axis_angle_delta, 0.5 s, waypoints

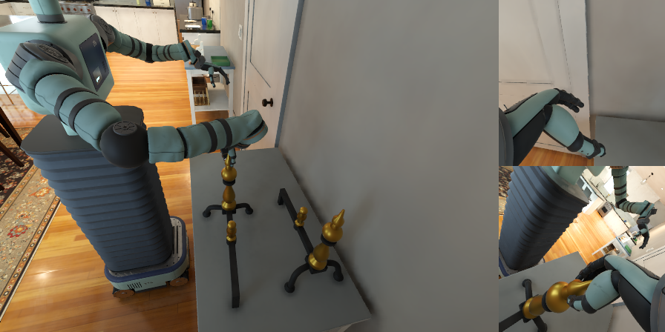R 454 -285 1078, 0 -1 -100, -29 96 -1, 24, tips 13 20 104, 18 57 105, 4 56 105. L 501 202 1158, 32 -56 -76, -87 -50 0, 69, tips 13 1 104, 18 -81 106, 3 -80 106. Base. Camera 351 -865 1552, 22 73 -64, 97 -24 6

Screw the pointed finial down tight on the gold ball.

right position: 0.0 -0.1 0.0; rotation: 0.00 -0.01 -1.00 56.3; gripper: 0.9; thumb: 0.1 1.5 -0.4; index: -0.1 -0.9 -0.3; middle: 0.0 -0.5 -0.2
left position: 0.0 0.0 0.0; gripper: 7.0; thumb: 0.0 0.0 0.0; index: 0.0 -0.1 0.0; middle: 0.0 0.0 0.0
base: 0.0 0.0 0.0
